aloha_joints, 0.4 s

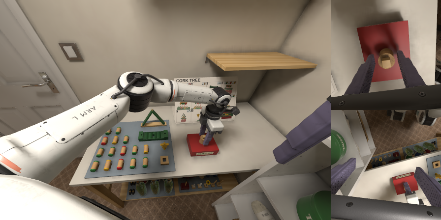R joints 136 51 -95 118 -50 102 -109, 310 -200 384, 0 0 -100, 0 100 0, 128. L joints 91 -6 -111 52 -76 74 -9, 537 -42 81, 1 -1 -100, -91 -42 0, 48. Torso joints 372. Base. Head 20 41. Camera 149 29 570, 71 26 -66, 35 -94 0
[1.590, -0.106, -1.934, 0.906, -1.324, 1.288, -0.160, 0.38, 2.368, 0.888, -1.666, 2.067, -0.872, 1.784, -1.909, 1.00, 0.372, 0.000, 0.000, 0.000, 0.354, 0.714]

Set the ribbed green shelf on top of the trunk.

[1.707, 0.052, -1.926, 1.125, -1.291, 1.313, -0.122, 0.57, 2.367, 0.885, -1.667, 2.067, -0.873, 1.783, -1.908, 1.00, 0.373, 0.000, 0.000, 0.000, 0.354, 0.714]
